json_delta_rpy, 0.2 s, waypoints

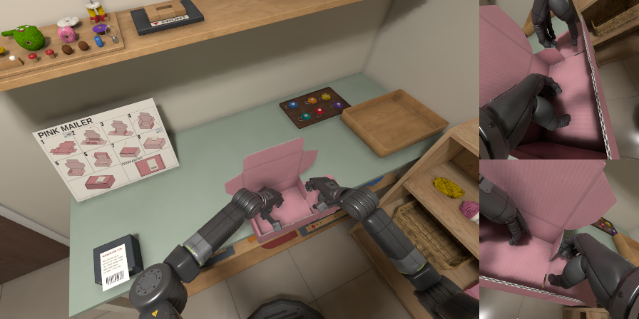R 480 -199 870, 12 17 -98, 99 -5 11, 51, tips 15 14 125, 21 80 125, 4 79 126, -12 79 121, -28 82 110. L 490 -46 837, 1 -1 -100, -47 88 -1, 54, tips 17 -14 124, 21 -81 125, 4 -83 125, -12 -85 122, -27 -87 109. Base. Camera 169 130 1640, 58 -13 -80, -28 -96 -4

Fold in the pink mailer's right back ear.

{"right": {"position": {"x": 15.7, "y": 44.6, "z": -3.9}, "rotation": {"roll": -0.6, "pitch": -12.6, "yaw": -0.1}, "grip": 0.52, "thumb": {"thumb_x": -0.3, "thumb_y": -0.1, "thumb_z": -0.1}, "index": {"index_x": 0.1, "index_y": -1.9, "index_z": 0.2}, "middle": {"middle_x": 0.0, "middle_y": 0.6, "middle_z": 0.0}, "ring": {"ring_x": 0.0, "ring_y": 0.2, "ring_z": 0.0}, "little": {"little_x": 0.0, "little_y": 0.1, "little_z": 0.0}}, "left": {"position": {"x": 0.4, "y": 2.7, "z": -5.7}, "rotation": {"roll": 0.3, "pitch": 0.0, "yaw": 0.1}, "grip": 0.61, "thumb": {"thumb_x": -2.1, "thumb_y": 3.8, "thumb_z": 0.2}, "index": {"index_x": -0.2, "index_y": -1.1, "index_z": 0.2}, "middle": {"middle_x": -0.1, "middle_y": 0.3, "middle_z": 0.2}, "ring": {"ring_x": -0.1, "ring_y": 0.3, "ring_z": -0.3}, "little": {"little_x": -0.6, "little_y": -0.1, "little_z": 0.0}}}
